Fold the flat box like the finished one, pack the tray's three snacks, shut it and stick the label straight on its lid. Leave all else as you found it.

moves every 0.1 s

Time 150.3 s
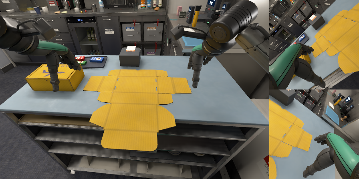C541 R549567347500600500521500598096t515488623i521606624m504606625r487607622l472604602e595559267 L443558337500600499479499402096t515512623i521394624m504394625r488393622l472396602e383557269 E513530

hold
R500497500 L500497499
R500491499e495497499 L500492499e499492498
R500484499e492492497 L500485499e499483496
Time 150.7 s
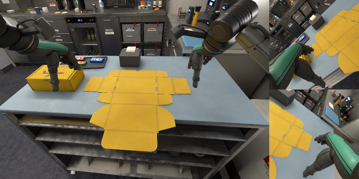C540 R550567347500600500521500598096t515488623i521606624m504606625r487607622l472604602e594560267 L443558337500600499479499402096t515512623i521394624m504394625r488393622l472396602e383558269 E513530

R499477498501500500500e491484495 L499477499501500500500e499476495
R500474498e491481495 L500474498e501475497
R500470499e490478497 L500470499e502474499
R500474500e491478497 L500473500e502475499
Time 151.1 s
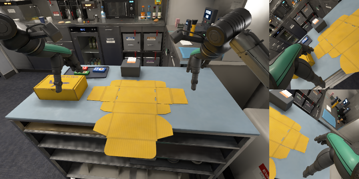C538 R551566352500600501521499598096t515488623i521606624m504606625r487607622l472604602e591564271 L444557342500600500479500402096t515512623i521394624m504394625r488393622l472396602e385559274 E513530

R500478500e493479496 L500477501e501477498
R500480500e494480496 L501479500e501479497
R500480500e494480496 L501480500e501479497
R500480500e494480496 L500479500e501479497
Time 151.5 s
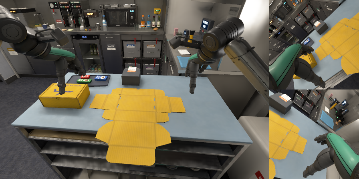C536 R552568356500600500521500598096t515488623i521606624m504606625r487607622l472604602e590565273 L445559346500600500479500402096t515512623i521394624m504394625r488393622l472396602e386559277 E513530

R500479500e494479496 L500479500e501479497
R500479500e494479496 L500478500e502479497
R500478500e494478496 L500478500e502478498
R500478500e494478497 L500478500e501477498
